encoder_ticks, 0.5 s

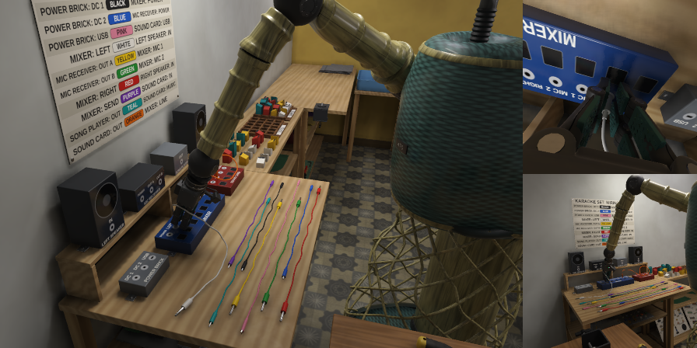R joints 124 -18 0 98 -35 -9 74, 822 -111 75, 34 -17 -93, 41 91 -1, 12. Torso joints 671. Base. Camera 741 909 762, -14 -87 -46, -99 15 2
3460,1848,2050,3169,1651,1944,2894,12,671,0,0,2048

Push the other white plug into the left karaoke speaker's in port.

3461,1848,2051,3169,1652,1943,2893,27,671,0,0,2048
